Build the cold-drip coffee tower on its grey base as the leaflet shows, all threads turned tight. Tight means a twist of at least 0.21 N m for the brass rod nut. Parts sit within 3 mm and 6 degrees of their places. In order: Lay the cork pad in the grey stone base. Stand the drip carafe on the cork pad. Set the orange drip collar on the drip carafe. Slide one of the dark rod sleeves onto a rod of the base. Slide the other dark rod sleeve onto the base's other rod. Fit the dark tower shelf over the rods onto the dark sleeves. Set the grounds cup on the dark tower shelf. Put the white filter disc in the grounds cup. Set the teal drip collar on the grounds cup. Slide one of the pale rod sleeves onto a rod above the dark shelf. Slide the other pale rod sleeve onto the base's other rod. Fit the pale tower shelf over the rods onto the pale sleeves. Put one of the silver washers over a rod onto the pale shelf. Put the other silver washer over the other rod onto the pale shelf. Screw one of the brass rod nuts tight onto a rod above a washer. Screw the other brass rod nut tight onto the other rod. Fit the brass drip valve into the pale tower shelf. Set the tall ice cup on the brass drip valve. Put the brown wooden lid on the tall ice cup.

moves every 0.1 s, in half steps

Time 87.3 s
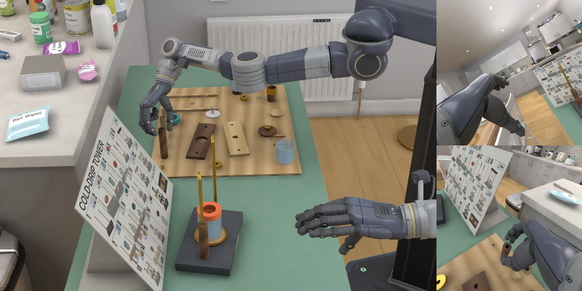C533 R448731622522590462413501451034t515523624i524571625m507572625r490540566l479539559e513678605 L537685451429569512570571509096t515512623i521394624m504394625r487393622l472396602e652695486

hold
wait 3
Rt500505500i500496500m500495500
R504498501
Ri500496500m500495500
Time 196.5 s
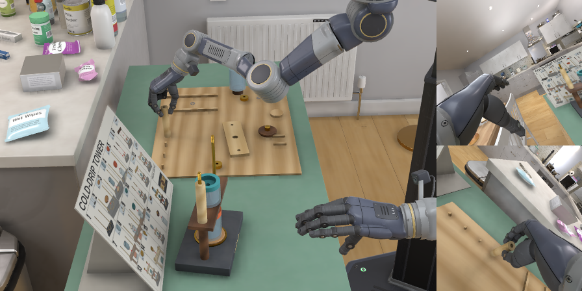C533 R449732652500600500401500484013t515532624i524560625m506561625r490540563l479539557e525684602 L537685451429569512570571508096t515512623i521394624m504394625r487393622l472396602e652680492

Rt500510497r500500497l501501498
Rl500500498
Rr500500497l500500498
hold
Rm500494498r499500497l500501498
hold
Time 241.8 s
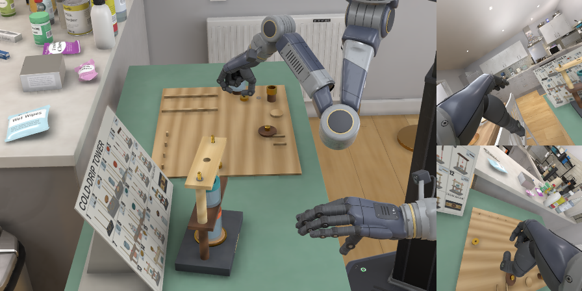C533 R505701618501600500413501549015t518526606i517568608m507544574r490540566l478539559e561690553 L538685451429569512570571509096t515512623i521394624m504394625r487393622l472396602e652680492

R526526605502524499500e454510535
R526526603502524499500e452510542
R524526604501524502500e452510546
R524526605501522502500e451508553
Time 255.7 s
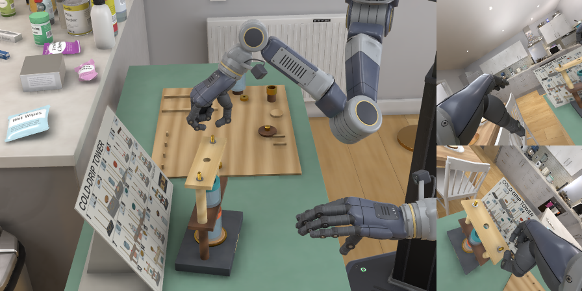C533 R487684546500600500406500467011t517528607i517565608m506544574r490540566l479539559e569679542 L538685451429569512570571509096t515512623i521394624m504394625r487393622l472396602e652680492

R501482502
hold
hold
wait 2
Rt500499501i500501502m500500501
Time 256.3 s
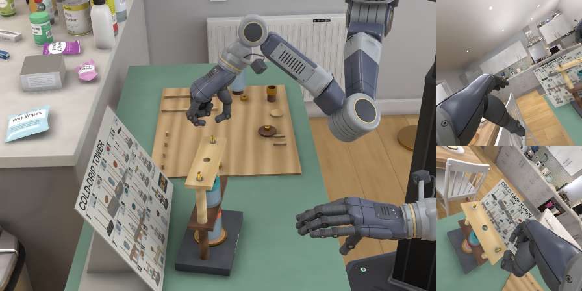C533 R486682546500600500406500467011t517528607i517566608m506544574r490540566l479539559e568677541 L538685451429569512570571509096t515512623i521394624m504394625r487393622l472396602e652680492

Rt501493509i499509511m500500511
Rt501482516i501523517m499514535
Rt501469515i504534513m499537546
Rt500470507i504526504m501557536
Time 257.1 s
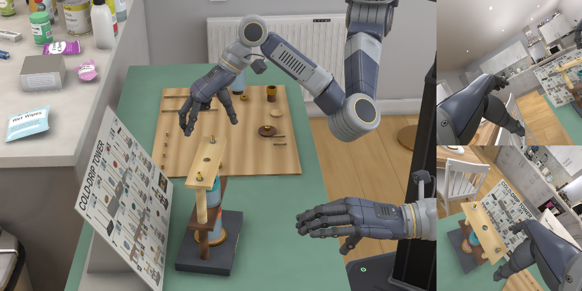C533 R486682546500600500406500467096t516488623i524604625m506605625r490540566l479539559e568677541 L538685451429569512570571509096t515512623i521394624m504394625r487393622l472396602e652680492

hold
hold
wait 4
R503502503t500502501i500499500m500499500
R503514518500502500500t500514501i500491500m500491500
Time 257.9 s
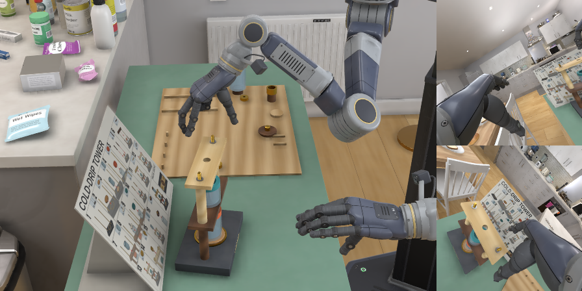C533 R486683546500600500406500467096t515489623i524602626m506606625r490540566l479539559e568677541 L538685451429569512570571509096t515512623i521394624m504394625r487393622l472396602e652680492

R503528537500504500500t500516501i500489500m500488500
R503546558500504500500t500512500i500491499m500488500e505532517
R503560570500506500500t500506500i500490499m500488500e509538522
R503566579500506500500i500488500m500488500e508542527
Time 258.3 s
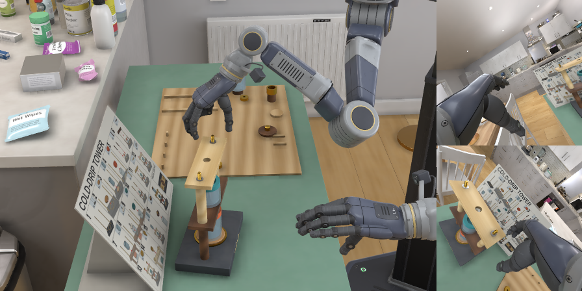C533 R487694559500600500404500471069t515505625i524587625m506589625r490540566l479539559e569684545 L538685451429569512570571508096t515512623i521394624m504394625r487393622l472396602e652680492

R503566579500506500500t500502498i500487500m500488500e505544530
R503566579501508502500t500510500i500494500m500488500e506544532
R505566578500506500500t500512500i500495500m500495500e506540534
R505566578500506500500t500506500i500500501e505538536
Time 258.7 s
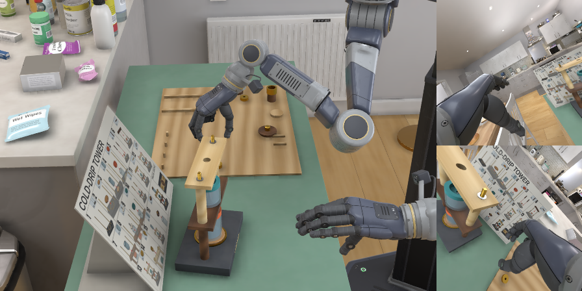C533 R487709576500600500403500475049t515514625i524577625m506578625r490540566l479539559e570693552 L538685451429569512570571508096t515512623i521394624m504394625r487393622l472396602e652680492

R503568579500506500500t500502500i500496500m500498500r500500499e505536536
R503568579500506500500t500501500i500498500r499500500e504534534
R503566579500508500500t500502500m500499500e502530535
R505566578500508500500t500508499i500497499m500497499r500500499l500500499e502528535
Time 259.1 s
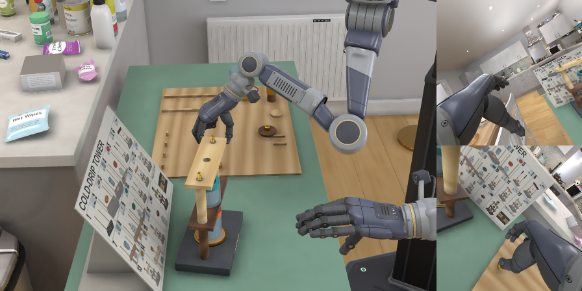C533 R488724593500600500402500481045t515516624i524575625m506576625r490540566l479539559e571700560 L538685451429569512570571509096t515512623i521394624m504394625r487393622l472396602e652680492

R504568574501506502500t500501500i500499500m500499500r500500501l500499500e504526534
R504570561501504502500t500504500i500498500m500497500r500500499l500500499
R504568545500504500500t500499500i500502500m500501500r500500501l500500501
R503556524
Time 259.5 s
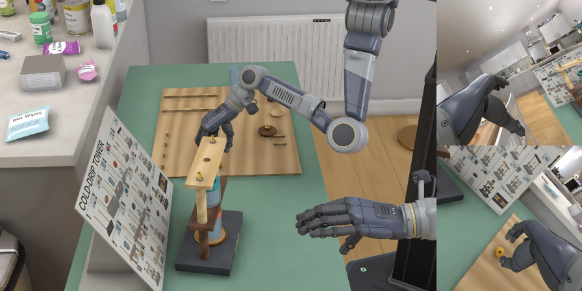C533 R488740605500600500401500484040t515519624i524574625m506574625r490540566l478539559e572706567 L538685451429569512570571508096t515512623i521394624m504394625r487393622l472396602e652680492

R503544510
R503524503
hold
hold
hold
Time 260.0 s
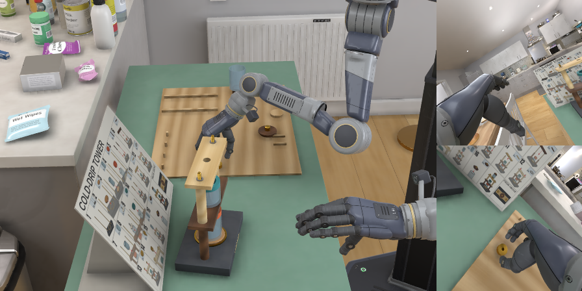C533 R488744606500600500401500484042t515518624i524576625m506575625r490540566l478539560e574708569 L537685451429569512570571508096t515512623i521394624m504394625r487393622l472396602e651680492

hold
hold
hold
R500498500
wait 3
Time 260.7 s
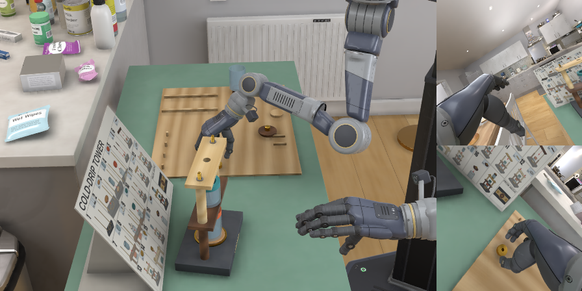C533 R488744606500600500401500484042t515518624i524576625m506575625r490540566l478539560e574707569 L537685451429569512570571509096t515512623i521394624m504394625r487393622l472396602e651680492

R501512502
R501526502e506500498
R503530501
R502524499
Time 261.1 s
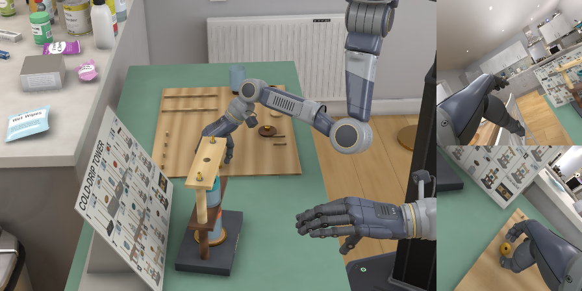C533 R488749606500600500401500484042t515518624i524576625m506575625r490540566l478539560e575708570 L537685451429569512570571508096t515512623i521394624m504394625r487393622l472396602e651680492

R502514499
hold
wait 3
Rt500505500i500496500m500496500
hold
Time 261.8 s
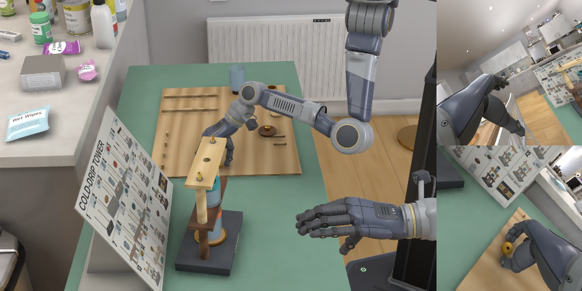C533 R488751606500600500401500484041t515519624i524575625m506574625r490540566l478539560e576708570 L538685451429569512570571509096t515512623i521394624m504394625r487393622l472396602e651680492

R503500503i500496500m500496500
Rt500503500i500496500m500496500
Rt500503500m500496500
Rt500503500i500496500m501496500
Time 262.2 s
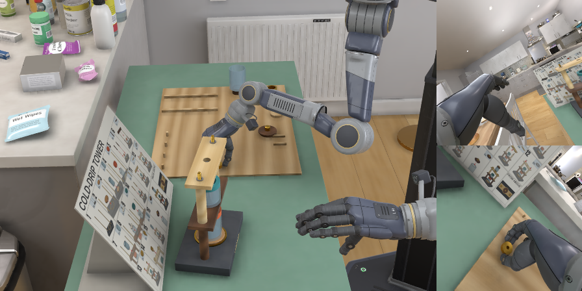C533 R488751606500600500401500484030t515524624i524569625m506569625r490540566l478539560e576708570 L538685451429569512570571509096t515512623i521394624m504394625r487393622l472396602e651680492

Rt500503500i500496500m501496500
Rt500504500m500496500
Rt500499500i500496500m500501500
Rt500504499i500499500m500499499
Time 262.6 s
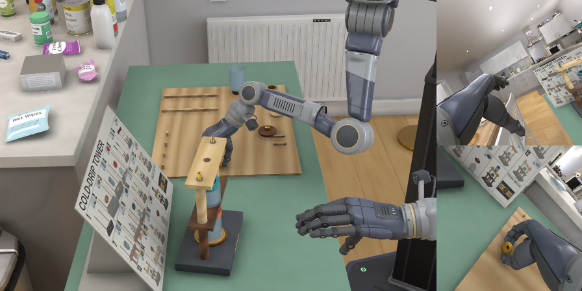C533 R488751606500600500401500484026t515525624i524566625m506566625r490540566l478539560e576708570 L538685451429569512570571509096t515512623i521394624m504394625r487393622l472396602e651680492

Rt501512497i499496499m500495498r500500497l501500498
Rt501518495i499494498m499492497
Rt501513497i499495498m499494498r500500497l501500497
Ri499493498m500493498r500500497l501500497
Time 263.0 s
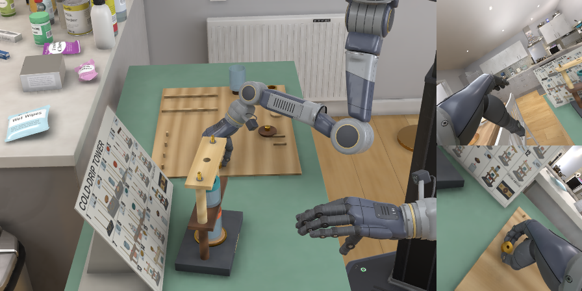C533 R488751606500600500401500484023t516528624i524566625m506566625r490540563l479539557e576708570 L537685451429569512570571509096t515512623i521394624m504394625r487393622l472396602e651680492

Rt501512497r500500497
Rt501513497r500500497l500500498
Rr500500497l500500498
Rt500514496i499493498l500500498
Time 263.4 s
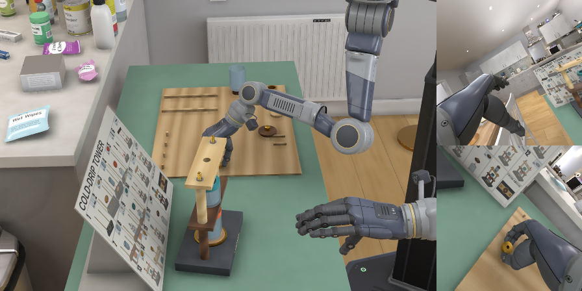C533 R488751606500600500401500484023t516528624i524566625m506565625r490540560l479539554e576708570 L538685451429569512570571509096t515512623i521394624m504394625r487393622l472396602e651680492

Rt500515496r500501497l500501498
Rl500501498
Ri499492498m499493498
Rt501516495m499492497r500501499l500501499
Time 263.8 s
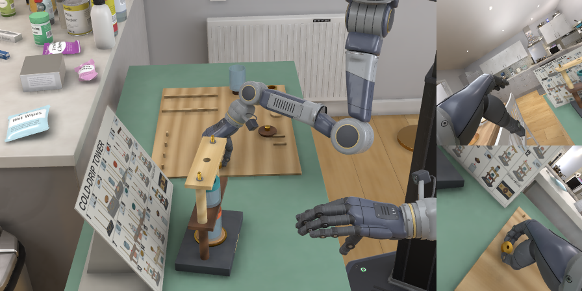C533 R488751606500600500401500484023t515528624i524566625m506565625r490541557l479540552e576708570 L538685451429569512570571509096t515512623i521394624m504394625r487393622l472396602e651680492

R502496499
R503494501m500492497r499502499l500501499
R501482502
R501466502t501517496i499491498m500491497
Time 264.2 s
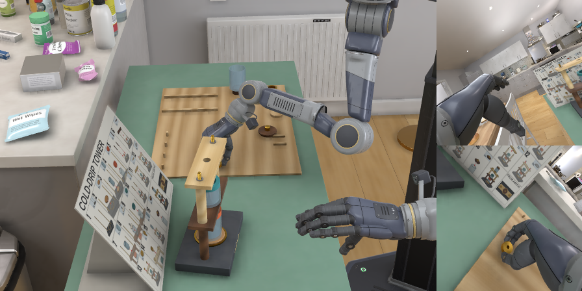C533 R488749606500600500401500484022t515528624i524566625m506565625r490542556l478542551e575708570 L537685451429569512570571509096t515512623i521394624m504394625r487393622l472396602e651680492

R502454499t501517495
R502450499
R503460501i498491497
R503480501
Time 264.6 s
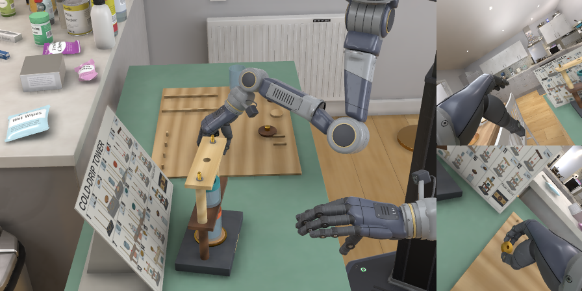C533 R488740606500600500401500484022t515528624i524565625m506565625r490543556l478542551e573707569 L538685451429569512570571509096t515512623i521394624m504394625r487393622l472396602e651680492

hold
hold
R497486482500492500500e493492490
R489470459500480500500t500514496i499493498m501493497e484488488
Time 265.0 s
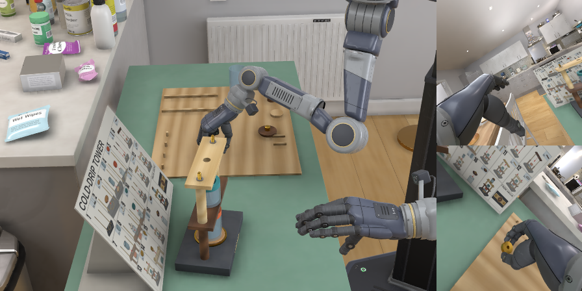C533 R488738605500600500402500482022t515528624i524565625m506565625r490543556l478542551e572706568 L537685451429569512570571508096t515512623i521394624m504394625r487393622l472396602e651680492

R483456438500470500500t500512497i499494499e475486487
R478446423500462500500t500511497i499495499m500494498e467480483
R476440417500458500500t500510497m500495498e461474481
R474438416500458500500e458470480
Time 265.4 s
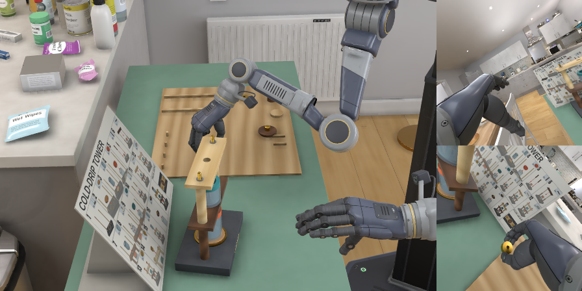C533 R483727589500600500410500456023t515527624i524566625m506565625r490543556l478542551e565702565 L537685451429569512570571509096t515512623i521394624m504394625r487393622l472396602e651680492

R476440415500458500500t500509498e456466478
R476440415498458501500i499495498e456460478
R476438415498456501500e456458480
R476438417500456500500i499496499m500496499e455454483
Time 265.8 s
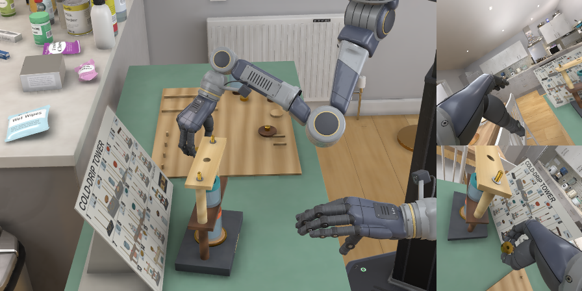C533 R477714570500600500429500429023t515527624i523565625m506565625r490543556l478542551e555693560 L537685451429569512570571508096t515512623i521394624m504394625r487393622l472396602e652680492

R478440417500454500500e455450483
R481438414498452501500
R483438413498450501500t500509498
R486438414498448501500m500495498
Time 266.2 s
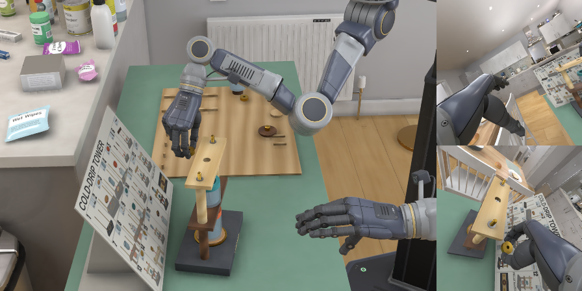C533 R472701550500600501460501409024t515527624i523566625m506565625r490543556l478542551e545682557 L537685451429569512570571509096t515512623i521394624m504394625r487393622l472396602e652680492

R488438414498448501500
R494440412498452501500
R502440411498460501500
R511440413499468503500
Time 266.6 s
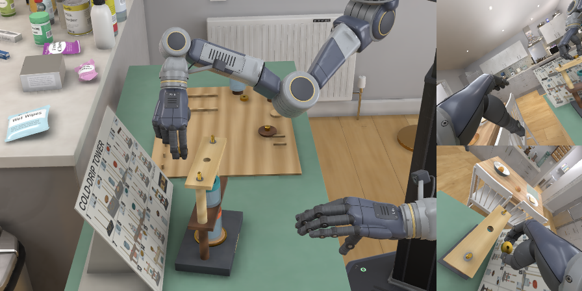C533 R470689531501600501495501400023t515527624i523566625m506565625r490543556l478542551e536668556 L537685451429569512570571508096t515512623i521394624m504394625r487393622l472396602e652680492

R528444414499468503500e495440478
R543450417498464501500
R548466426498464501500
R543486443498468501500
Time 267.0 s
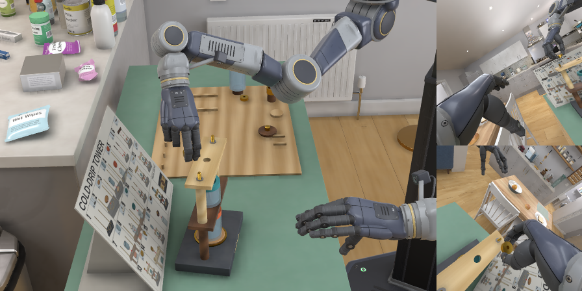C533 R477679513500600500521501402023t515527624i523566625m506565625r490543556l478542551e536656552 L538685451429569512570571509096t515512623i521394624m504394625r487393622l472396602e652680492

R527512466500480500500
R513530488
R506524498
hold
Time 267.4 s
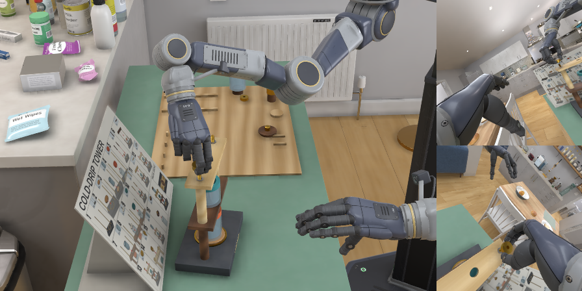C533 R480683508500600501530501405023t515527624i523566625m506565625r490543556l478542551e537658551 L537685451429569512570571509096t515512623i521394624m504394625r487393622l472396602e652680492

hold
hold
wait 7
R505498503
hold
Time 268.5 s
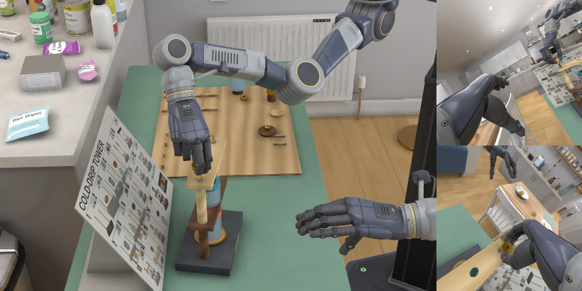C533 R480683508500600500529501404023t515527624i523566625m506565625r490543556l478542551e537658551 L537685451429569512570571509096t515512623i521394624m504394625r487393622l472396602e652680492

hold
hold
hold
Re490510514
Re484518522
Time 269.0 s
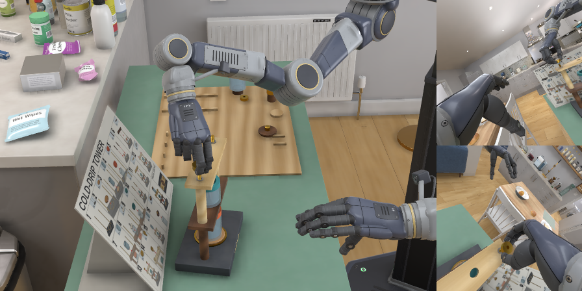C533 R481683508500600501530501404023t515527624i523566625m506565625r490543556l478542551e537659552 L537685451429569512570571508096t515512623i521394624m504394625r487393622l472396602e652680492

R503498503e482518524
Re482516524
Re481512525
Re482510524
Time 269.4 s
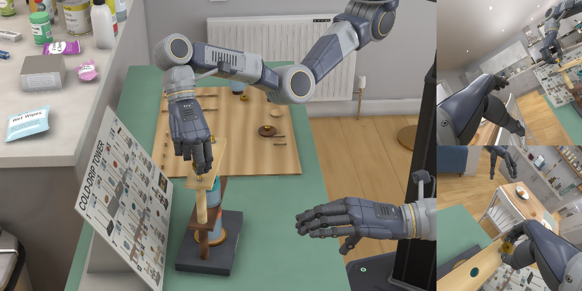C533 R481683508500600501530501404023t515527624i523566625m506565625r490543556l478542551e533663557 L537685451429569512570571508096t515512623i521394624m504394625r487393622l472396602e652680492

hold
hold
hold
R503502501495500497500
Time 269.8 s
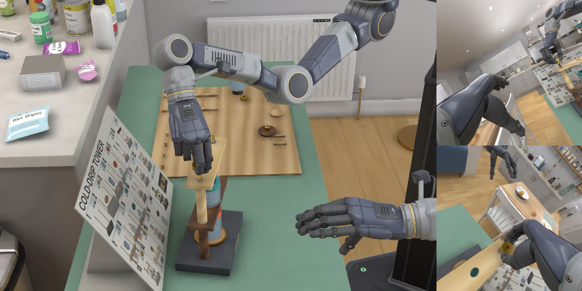C533 R481683508500600500530500404023t515527624i523566625m506565625r490543556l478542551e532664559 L537685451429569512570571509096t515512623i521394624m504394625r487393622l472396602e652680492

R501506504492500496500
R501508504
R503508501
R504508501
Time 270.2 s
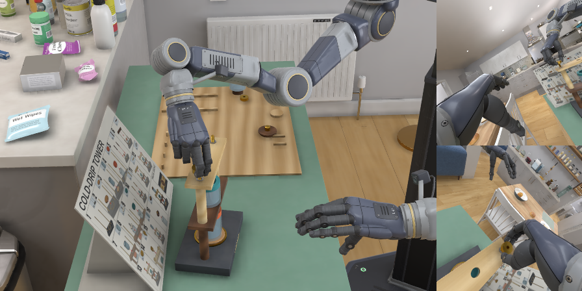C533 R480685508502600497529497404023t515527624i523566625m506565625r490543556l478542551e532666560 L537685451429569512570571508096t515512623i521394624m504394625r487393622l472396602e652680492

R504508501
hold
hold
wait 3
R504504501t501514496i499493498m499493497
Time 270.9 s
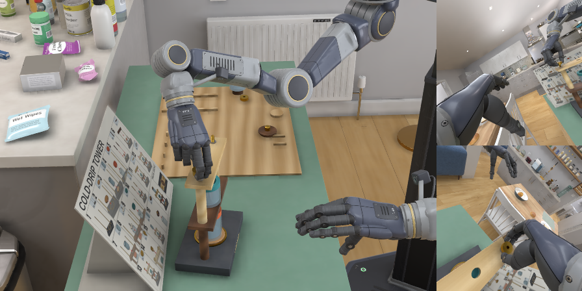C533 R480686508502600497529497404023t515527624i523566625m506565625r490543556l478542551e533666560 L537685451429569512570571508096t515512623i521394624m504394625r487393622l472396602e652680492

R504508501t501518495i499491497m499491496
R503506501
R503500501t501519495i499491498m500490497
hold
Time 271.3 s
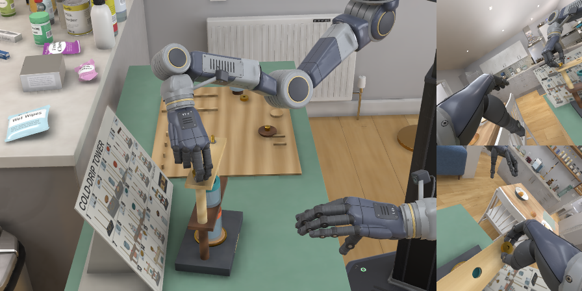C533 R480688508502600497529497404022t515528624i524565625m506564624r490543556l478542551e533667560 L537685451429569512570571508096t515512623i521394624m504394625r487393622l472396602e652680492

R504496501500500500500
R504496501500504500500
R504498501500528500500
R504498501500556500500
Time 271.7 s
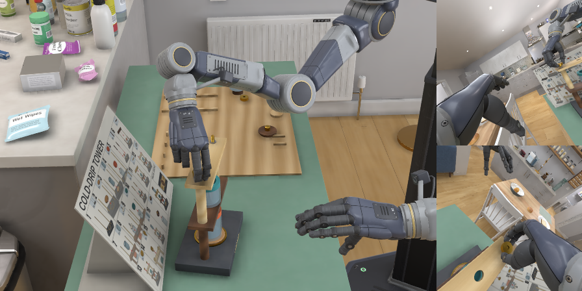C533 R480688508502600497515497401022t515528624i524565625m506564625r490543556l478542551e534670559 L537685451429569512570571508096t515512623i521394624m504394625r487393622l472396602e652680492

R504498501499584498500
R504498501499602498500
R506498500500610500500
R506498498502612499500
